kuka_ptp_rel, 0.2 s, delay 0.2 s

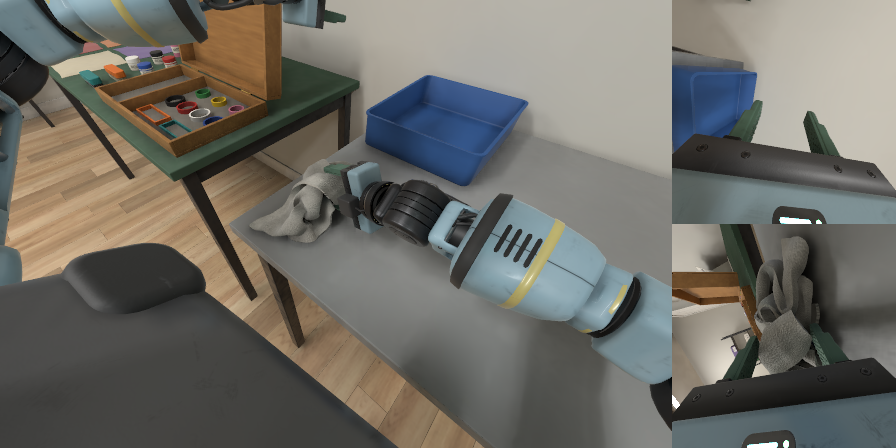R joints 113 -2 -93 80 49 -24 123, 538 269 56, 31 85 -42, -14 -40 -91, 70. L joints 153 62 -104 99 -132 44 -31, 704 374 328, 97 0 -25, 25 0 97, 59. Torso joints 303. Base. Head 34 49. Camera 210 45 400, 54 37 -75, 57 -82 0

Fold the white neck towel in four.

R: PTP_REL {A1 -0.21, A2 0.23, A3 0.02, A4 0.22, A5 -0.22, A6 0.02, A7 -0.01}
R: GRIP(45.6)
